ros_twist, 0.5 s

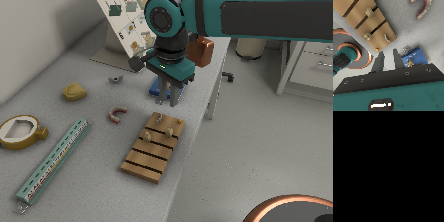R 585 -77 77, 0 0 -100, 91 -41 0, 26. Camera 430 401 522, 23 -68 -70, -94 -34 3

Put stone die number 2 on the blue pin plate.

twist: {linear: {x: -0.037, y: 0.102, z: -0.026}, angular: {x: 0.00, y: 0.00, z: 0.58}}
gripper: {position: 0.026}
